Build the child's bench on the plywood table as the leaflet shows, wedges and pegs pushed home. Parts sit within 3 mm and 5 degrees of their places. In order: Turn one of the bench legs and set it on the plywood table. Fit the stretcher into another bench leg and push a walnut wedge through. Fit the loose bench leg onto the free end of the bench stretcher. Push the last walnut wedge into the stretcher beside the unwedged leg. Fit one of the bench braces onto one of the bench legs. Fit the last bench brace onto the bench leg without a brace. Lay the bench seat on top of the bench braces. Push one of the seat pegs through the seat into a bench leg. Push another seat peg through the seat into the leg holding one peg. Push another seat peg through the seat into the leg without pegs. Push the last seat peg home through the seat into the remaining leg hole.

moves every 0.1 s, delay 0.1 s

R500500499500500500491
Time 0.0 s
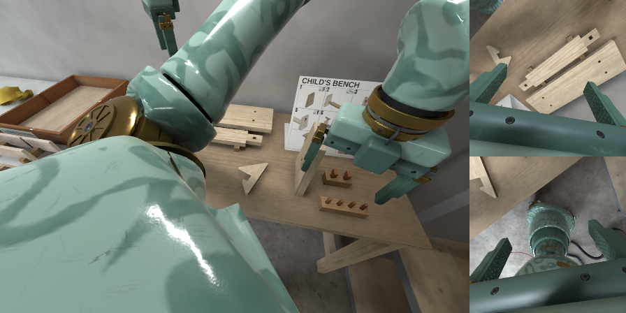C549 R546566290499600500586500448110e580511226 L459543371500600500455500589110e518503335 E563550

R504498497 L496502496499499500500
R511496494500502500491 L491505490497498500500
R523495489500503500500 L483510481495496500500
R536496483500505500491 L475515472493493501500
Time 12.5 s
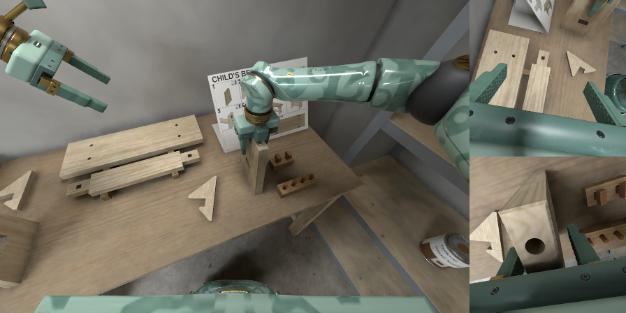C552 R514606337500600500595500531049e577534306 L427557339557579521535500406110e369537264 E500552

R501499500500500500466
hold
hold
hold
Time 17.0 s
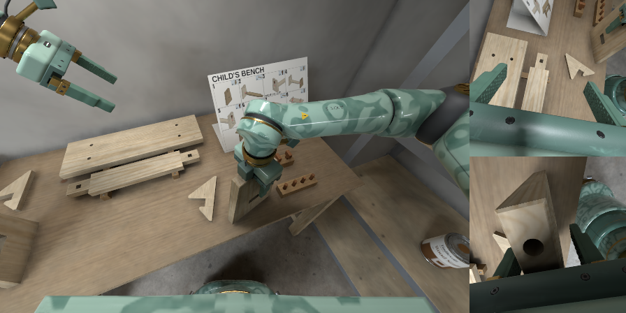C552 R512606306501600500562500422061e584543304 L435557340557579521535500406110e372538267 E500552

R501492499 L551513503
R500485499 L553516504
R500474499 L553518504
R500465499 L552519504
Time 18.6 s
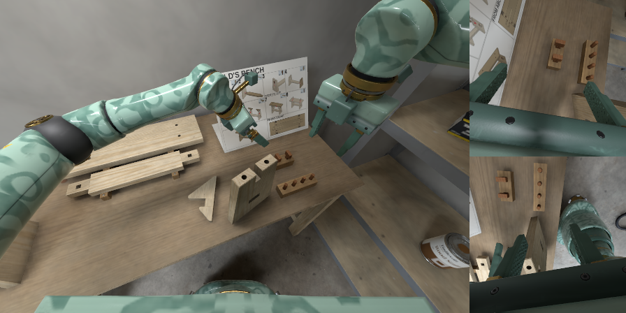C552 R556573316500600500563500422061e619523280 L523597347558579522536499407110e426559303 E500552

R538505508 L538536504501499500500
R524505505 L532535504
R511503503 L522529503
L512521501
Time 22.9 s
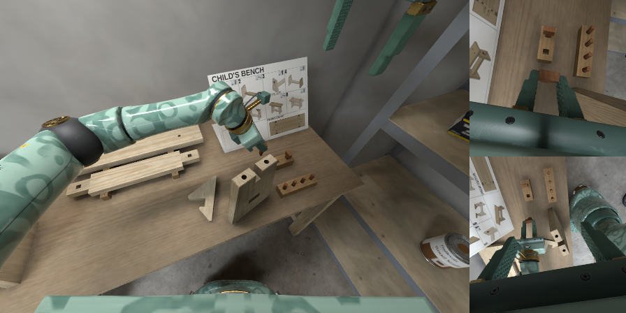C552 R543533329501600500540499408090e597499287 L517600337551584517528502404027e421556303 E500552

R456519518501508501500e466514527 L451479480498505506500
R461531517501507500500e471520524 L452480480498505506500
R467541514500507500500 L451479479499504506500
R472547512501508501504 L450479479499504507500
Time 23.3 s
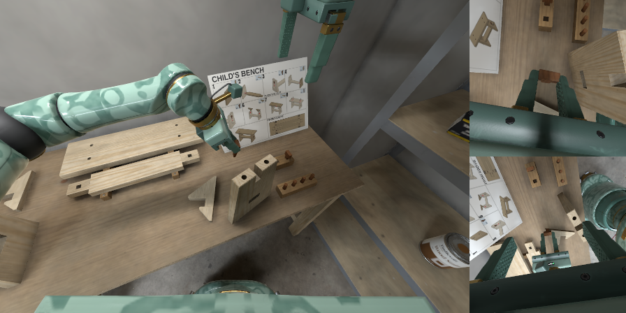C552 R525545336501600499529499404095e584507298 L496591328545588513522503402027e403548297 E500552

R477550510501508501500 L450480479498505507500
R482552508500507500500 L451481479498505506500
R486554506500507500500 L451481479498505505500
R488555505501507500500 L450481479498505506500
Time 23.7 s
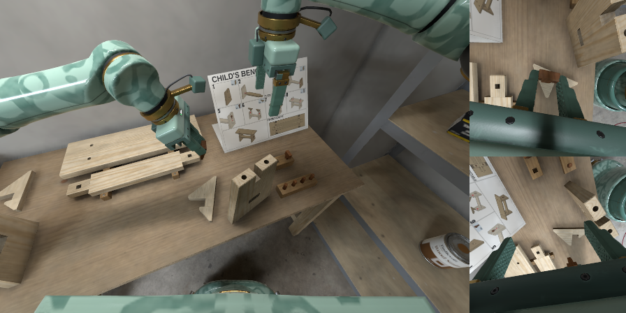C552 R516568339501600499518499402099e579521304 L474582319538592509514503401027e387540286 E500552

R491554504501508501500e496539507 L450482479498505506500
R494554503501508501500e497540505 L450483479498505506500
R496554502500507500500 L449483478498505506500
R496550501500506500500 L449484479498505506500
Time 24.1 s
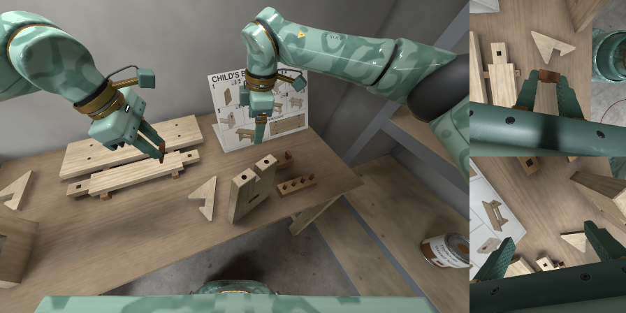C552 R513592341500600499506499400099e576537306 L452574310530595504507502400027e374534271 E500552

R497538501501505500500 L450487479498505505500
R498526501501504500500 L453490480498504505500
R499512500 L464494484499503504500
L476498490499502503500
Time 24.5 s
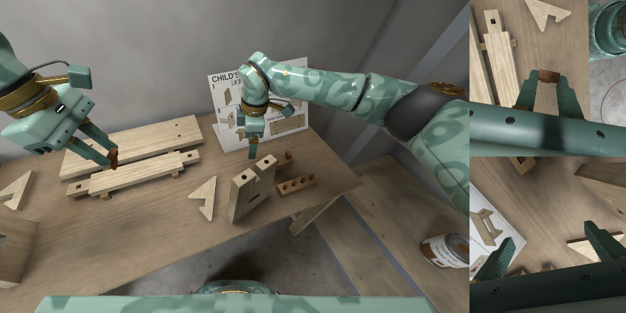C552 R512604341500600500500500400099e575545306 L433570303524597501501501400027e366532255 E500552

R501500500 L487500495
L496500499499501501500
hold
hold
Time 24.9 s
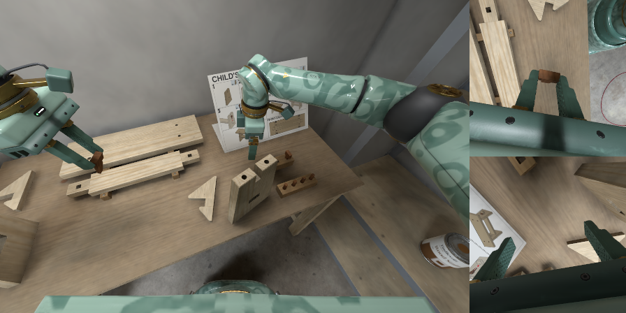C552 R512604341500600500500500400099e575545306 L430570301523597500499500400027e365532253 E500552

hold
hold
L501500499
hold
hold
L500499499
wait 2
B500503503
B502511511
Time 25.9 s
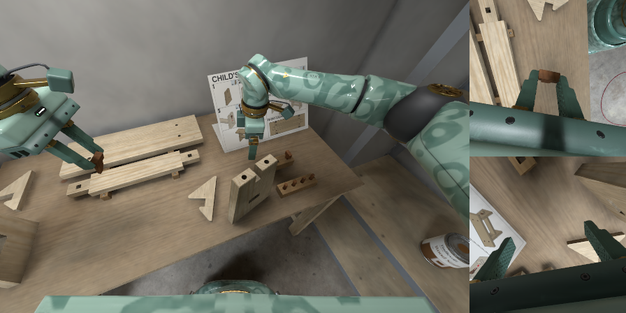C552 R512604341500600500500500400099e575545306 L430570301523597500499500400027e365532252 E500552

B503523523
B504534535
B505543544
B506549550
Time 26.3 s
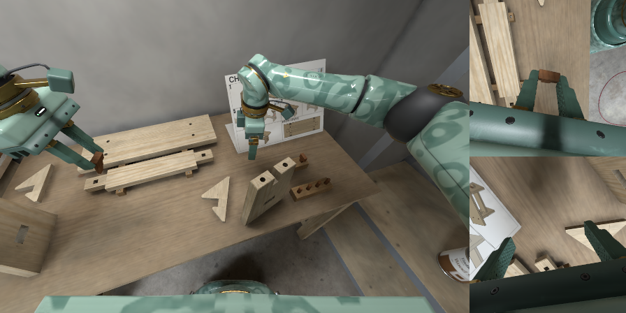C552 R512604341500600500500500400099e571545308 L430570301522597500499500400027e362532251 E500552

B506554554
B505555556
R498499499500500500500 B505552553
B505547549
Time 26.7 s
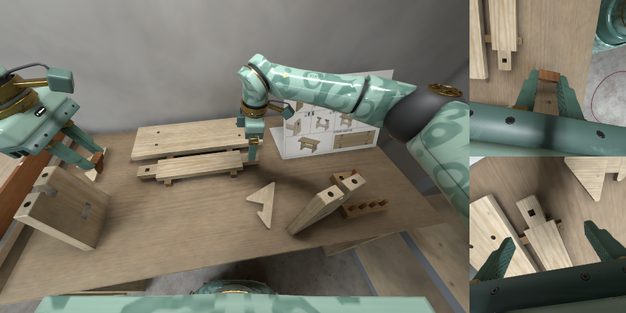C552 R512604341500600500500500400099e571545308 L430570301523597500499500400027e362532250 E500552

B505539541
B504530531
B502519518
B501508507
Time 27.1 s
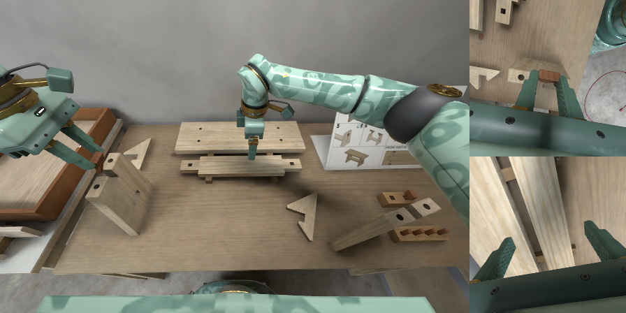C552 R512604341500600500500500400099e575545306 L430570301523597500499500400027e365532252 E500552

hold
hold
hold
hold
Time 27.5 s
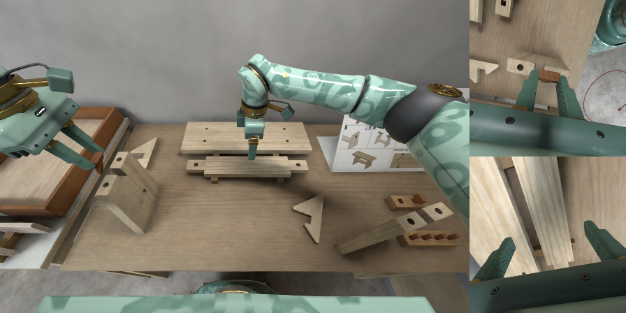C552 R512604341500600500500500400099e575545306 L430570301522597500499500400027e365532253 E500552

hold
hold
hold
hold
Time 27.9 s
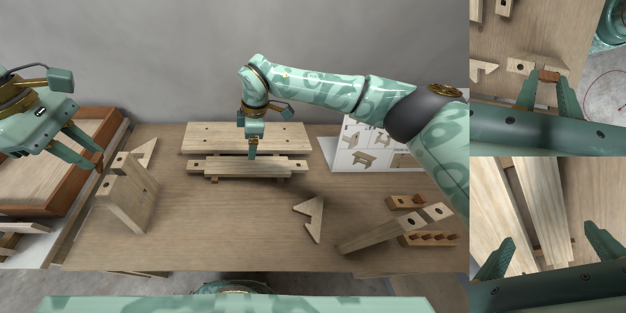C552 R512604341500600500500500400099e575545306 L430570301523597500499500400027e365532253 E500552

R500501499
R500509500
R500519500
R499534500
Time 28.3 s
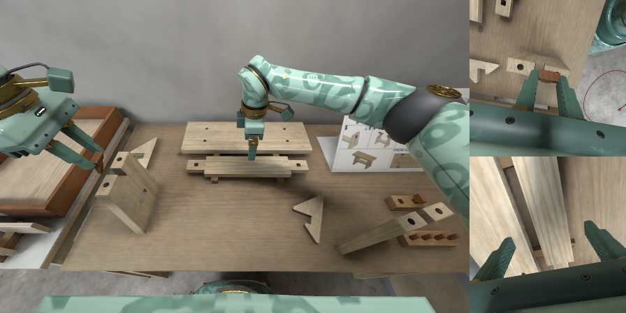C552 R512607341500600500500500400099e575547306 L430570301523597500499500400027e365532253 E500552

R498545500
R498549500500499500500
R499544500
R499536500
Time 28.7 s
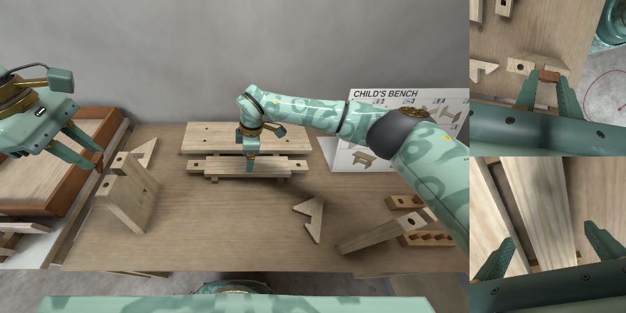C552 R511626341500600499501499400099e571558304 L430570301523597500499500400027e365532253 E500552

R500527500
R500518500
R500510499
R500504499
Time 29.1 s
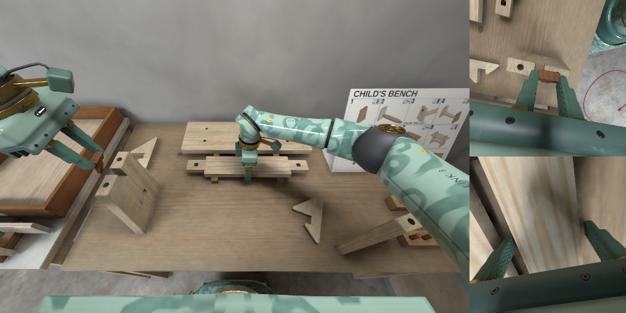C552 R511637341500600500501500400099e569563303 L430570301523597500499500400027e365532253 E500552

hold
hold
R501499500500500500460
R501499500500500500460
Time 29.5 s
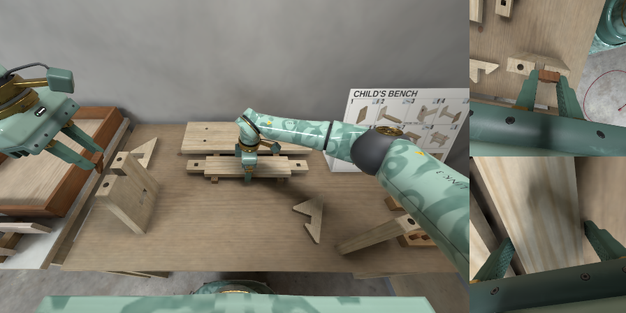C552 R511638341500600500501500400099e570563303 L430570301523597500499500400027e365532253 E500552

R500499500500500500460
R500499500500500500490
R500499500500500500490
R500500500500500500490
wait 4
R500494499
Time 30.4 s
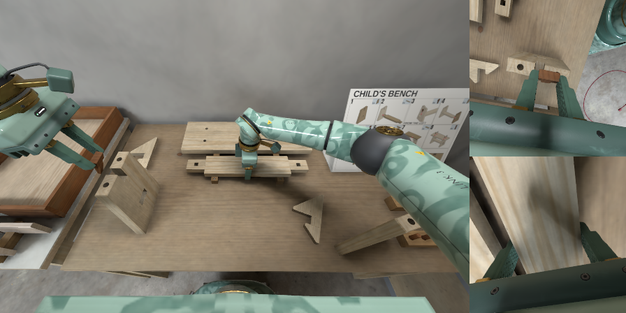C552 R511638341500600500501500400079e570563303 L430570301523597500499500400027e365532253 E500552

R500488498
R497479493
R494472483e509491501
R489474470500501500500e509494500
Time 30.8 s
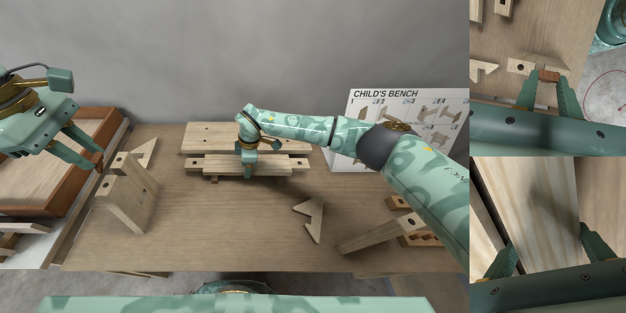C552 R510630338500600500501500400080e572560303 L430570301523597500499500400027e365532253 E500552

R485481459e506496501
R481487453
R479490451500500500500
R476495452
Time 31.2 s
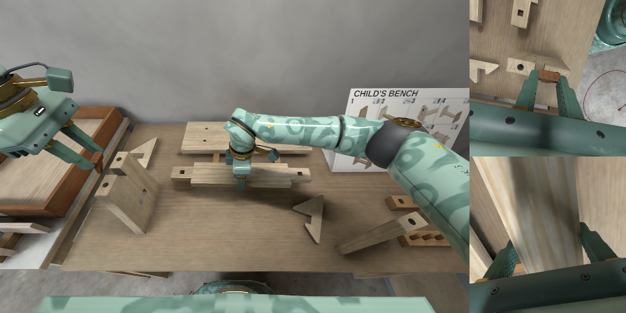C552 R502623318500600501500501400080e573559303 L430570301523597500499500400027e365532253 E500552

R475498456500500499500
R479501468
R484502481
R492501491
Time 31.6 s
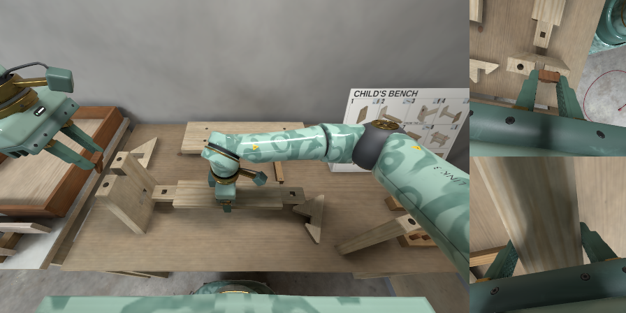C552 R493624304501600501500501400080e565561304 L430570301523597500499500400027e365532253 E500552

R498499497
hold
R500498500500501500500
hold
hold
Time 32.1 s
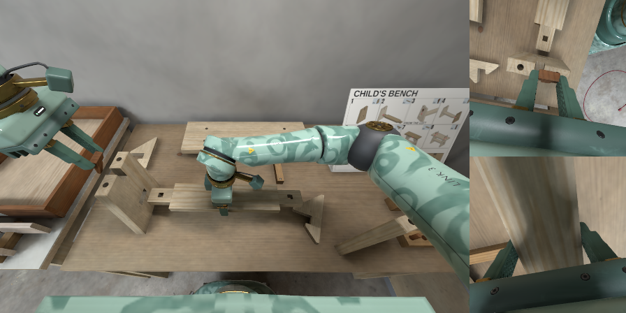C552 R492624303501600500499500400080e564561304 L430570301523597500499500400027e365532253 E500552

L492499499
R500499500 L484500499
R498499500500499500500 L477502500500500497500
L475504501500500494500
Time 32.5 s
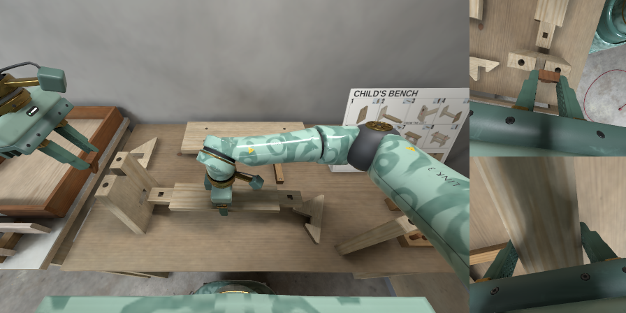C552 R492624304501600500499500400080e564561304 L425570301523597500499500400027e364533247 E500552

R498499500 L481507502500500490500
R497499500 L489509503500500487500
L494510504500501484500
R498498499500499500500 L497511505500501483500
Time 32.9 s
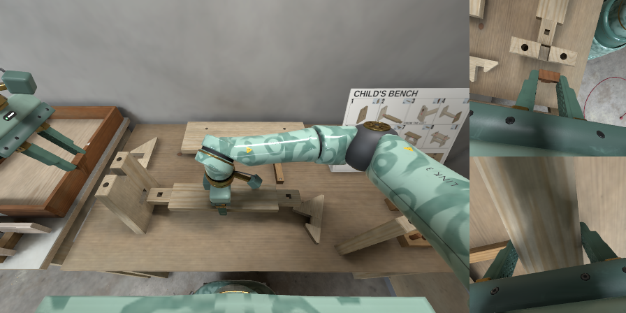C552 R491624304501600500500500400080e563561304 L418574302540592499499499400027e362536239 E500552

R497498500 L499514504500500484500
R497499500 L500519503500500486500
R498499500 L501529502500500491500
R498499500 L504538501500500495500
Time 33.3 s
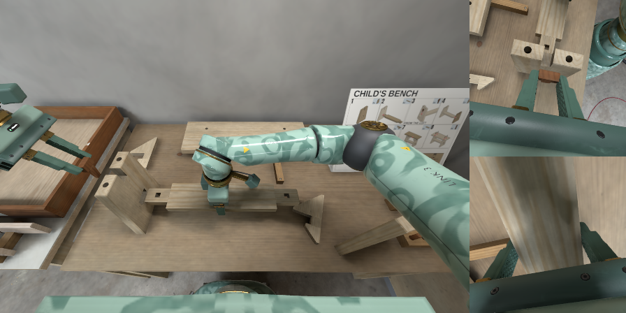C552 R490624304501600500501500400080e562561304 L418581304560580498498499400027e362537236 E500552

R498499500500499500500 L506542499
R497499500 L506540499
R497498500 L506532499
R497498500 L506522499
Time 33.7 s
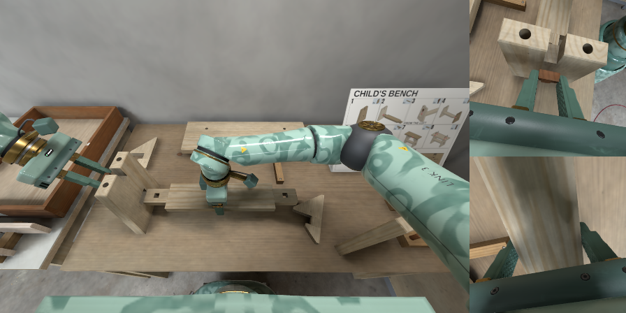C552 R489624304501600500501500400080e560561304 L420599304562578498498499400027e362539239 E500552

R496498500 L505513499
R495499500 L504506499
R495499499 L502502499
R494499499
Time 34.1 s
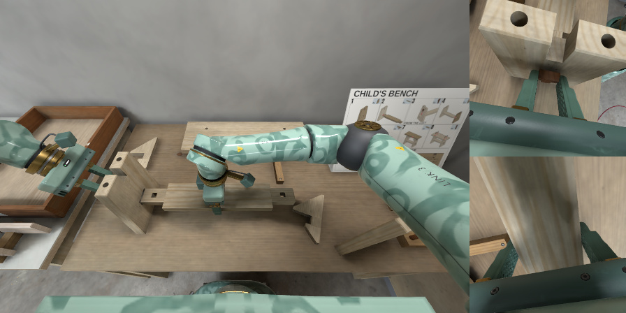C552 R487624304501600500501500400080e559561304 L422604304562579498498499400027e362540240 E500552

R494498499
R494498500
R496499500
R498499500
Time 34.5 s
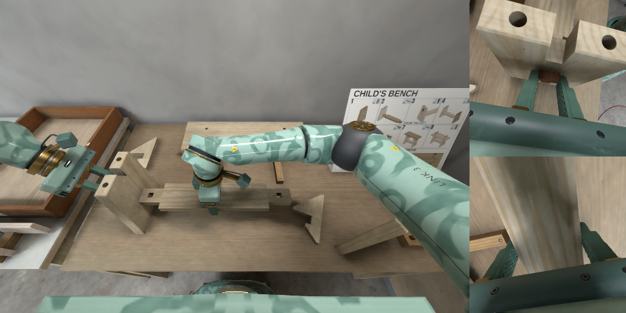C552 R484624304501600500502500400080e556561304 L422605304562579498498499400027e362540240 E500552

hold
hold
hold
R498498499
R495498499 L501499501
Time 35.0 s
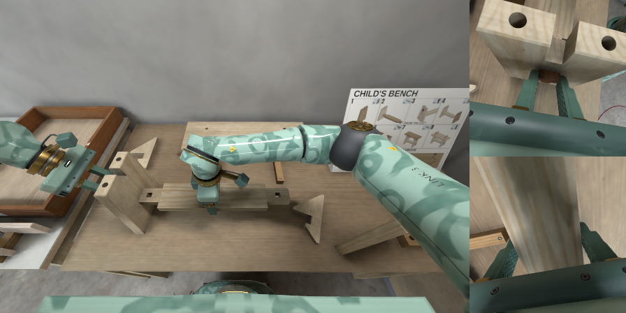C552 R484624304501600500502500400080e555561304 L422604304562579498498499400027e362540240 E500552

R491499500
R487499500e488504497 L501499500501500499500
R485499499e486505496
R485498499e485500498
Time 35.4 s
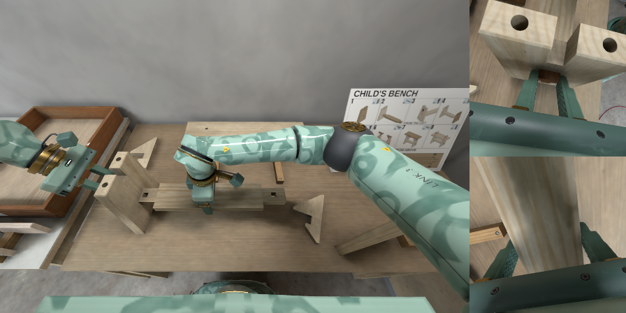C552 R479624304501600500502500400080e550562303 L423604305563578499498500400027e362540240 E500552

R485498500 L500500500
R486498500
R488498500
R491498499
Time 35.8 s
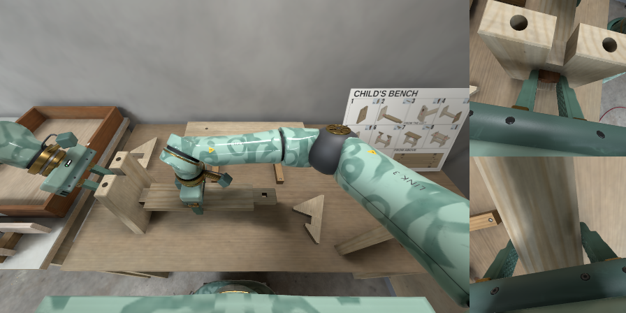C552 R473624304501600500502500400080e544562302 L423604305563578499498500400027e362540240 E500552

R493499499
R495499500
R497498500
R498498499
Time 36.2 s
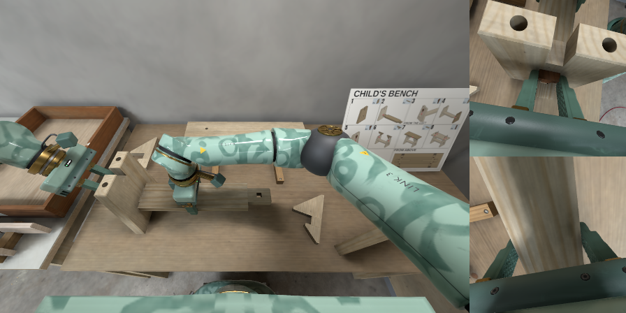C552 R470624304501600500502500400080e542562301 L423604305563578499498500400027e362540240 E500552

hold
hold
hold
R500498500 L500501499
L500502499
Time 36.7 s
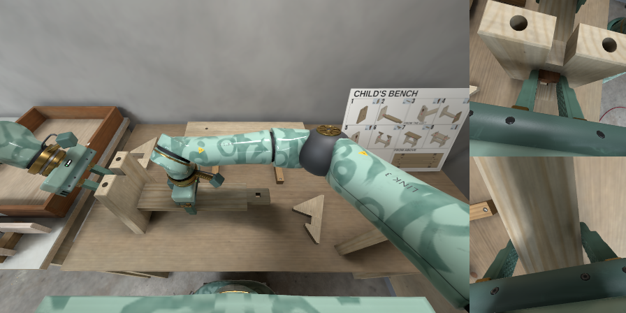C552 R470624304501600500502500400080e541562301 L423604305563578499498500400027e362540240 E500552

L501504499
L501506500
L500509500
L500511499
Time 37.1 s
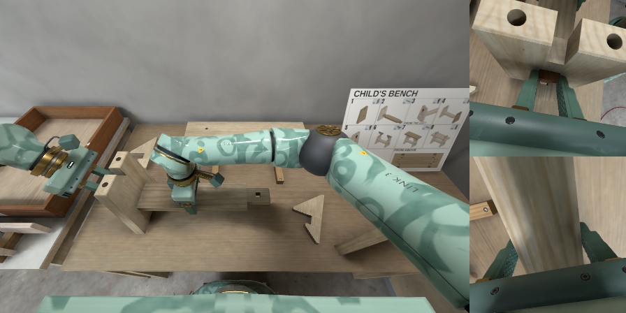C552 R470624304501600500502500400080e541561301 L423607305563578499498500400027e363541241 E500552

R500499499500500501500 L500512499
L500512499
R500498500 L500513499
L500512500
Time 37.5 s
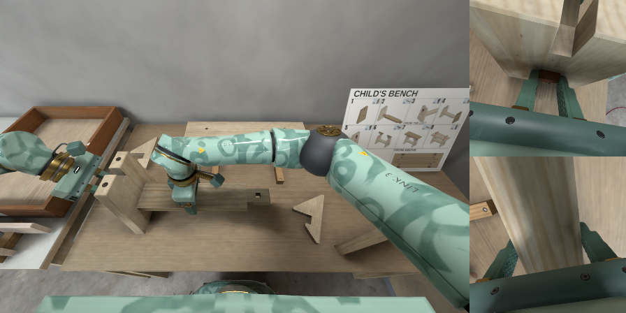C552 R470624304501600500501500400080e541562301 L423613304563578499498500400027e363542242 E500552

L500508500
L500505499500500501500
hold
L500502499
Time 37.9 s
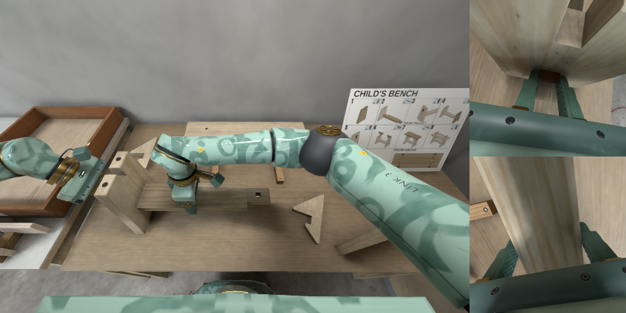C552 R470624305501600500502500400080e541562301 L423616305562578499498500400027e363543243 E500552

hold
hold
R500498498 L500502498
R500498496 L500502496
R500498493 L500502492
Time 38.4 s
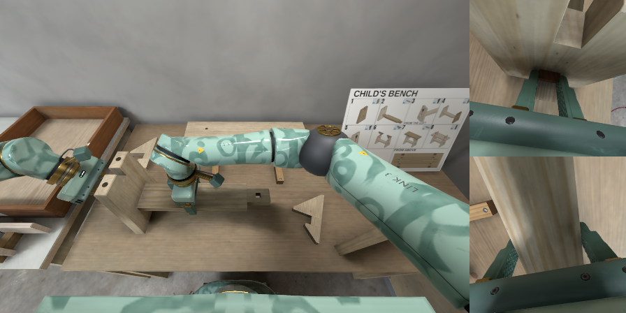C552 R470624304501600501501501400080e541562301 L423616304563578499498500400027e363543243 E500552

R500498491500499501500 L500502490
R500499491 L500502490
R500499494 L500502493
hold
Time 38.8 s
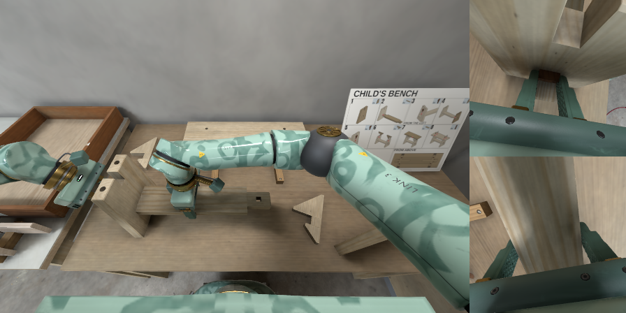C552 R470624301500600500501500400080e542562301 L423616301563578499498500400027e362542240 E500552

R500498499
hold
hold
L500502498500501500519
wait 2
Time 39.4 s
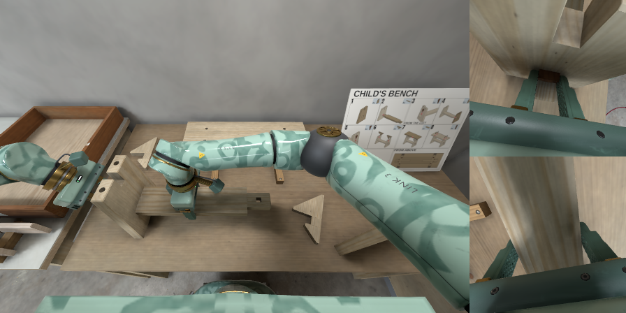C552 R470624301500600500501500400080e542562301 L423616301563578498498500400046e363542240 E500552

hold
L501498499
R500500499500499501500 L500492499
R501502499500499503500 L498484499
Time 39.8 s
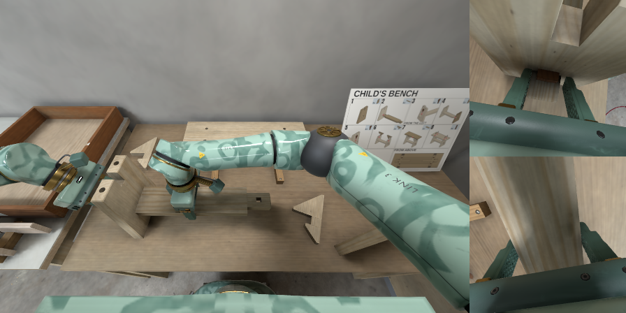C552 R470624301500600500501500400080e542562301 L423615301563578498497500400046e363542240 E500552

R503504499500499504500 L497472499
R504506500500499505500 L496460500
R504507500500499506500 L495454499
R504508500500499507500 L494452499
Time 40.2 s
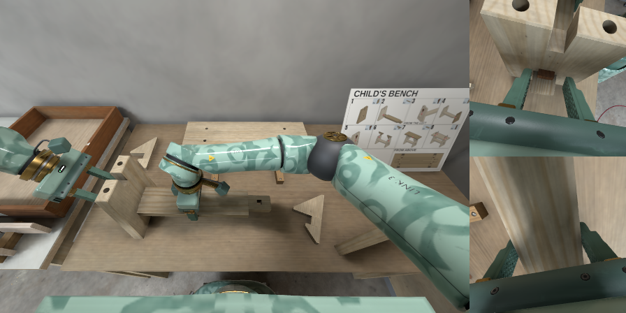C552 R471628301492600500502500400080e548567301 L420599301562578499498500400046e362538235 E500552

R504508499501500506500e514506499 L495452499
R503507499501500505500e511502500 L495452499
R503505500500499504500 L494454499
R502504500499499503500 L494458499
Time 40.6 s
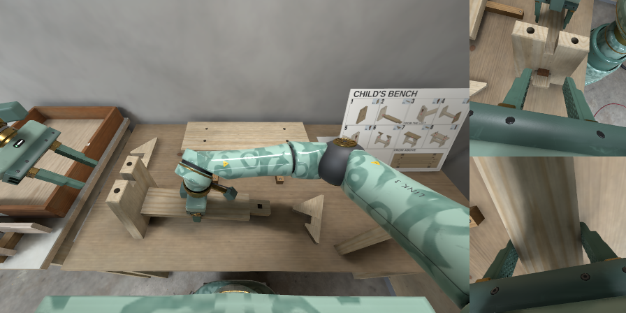C552 R472631301483599500502501400080e554570300 L418579301562578499498500400046e362536232 E500552

R501502499500500502500 L497468499
R501501499 L499478499
L499489500
L500497500
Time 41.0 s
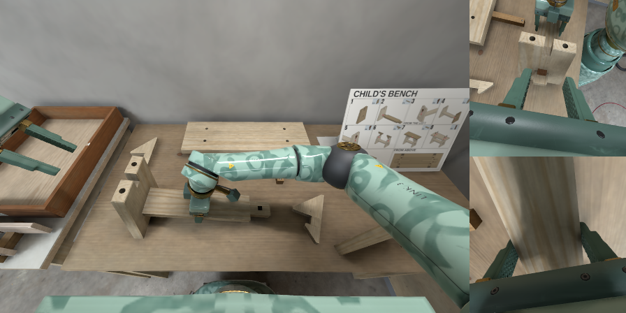C552 R472632301481598500502501400080e555571300 L416569301562578498497500400046e362535232 E500552

hold
hold
R501500500500500500525
hold
hold
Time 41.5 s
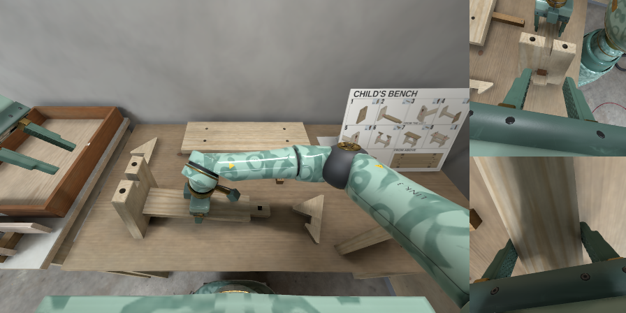C552 R472632301480598500502500400105e555571300 L416569301562578498497500400046e362535232 E500552

hold
R500498499
R500492499
R500483499
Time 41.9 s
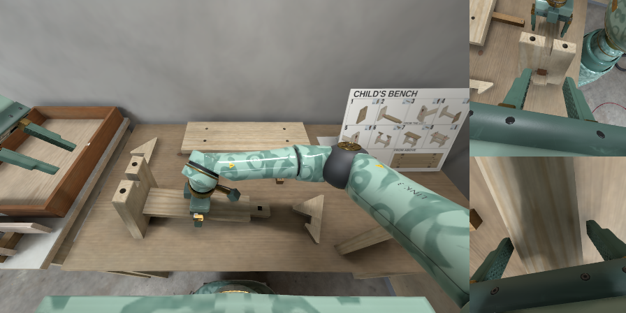C552 R472631301481598500502501400105e555570300 L416569301562578498497500400046e362535232 E500552

R500471499
R500463500
R500467500
R500478499
